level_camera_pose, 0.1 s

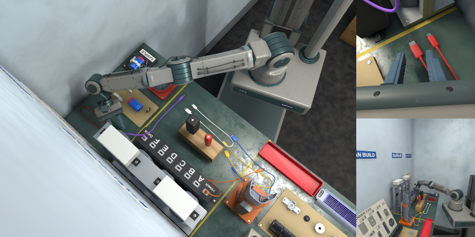R -332 1305 434, 27 76 -60, -91 0 -42, 32. Camera 1351, -5 94 34, 100 5 0
R417826359527576440409500458032

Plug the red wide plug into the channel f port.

R417827357
